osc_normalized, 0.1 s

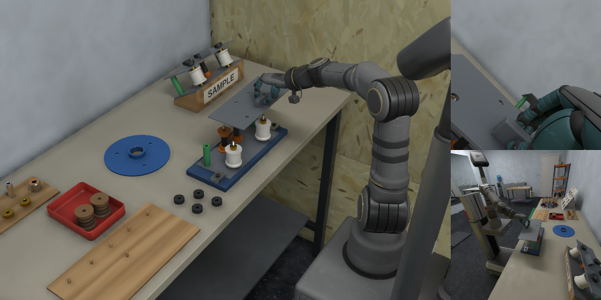R 516 -201 180, 39 1 -92, 92 -1 39, 10, tips 13 27 104, 21 49 106, 6 50 105. Base. Camera -183 929 1012, 47 -64 -61, -81 -58 -2

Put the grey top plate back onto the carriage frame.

[0.005, 0.064, -0.050, 0.002, -0.006, 0.003, 1.00, 0.000, 0.000, 0.000, 0.000, 0.000, 0.000, 0.000, 0.000, 0.000, 0.000, 0.000, 0.000]
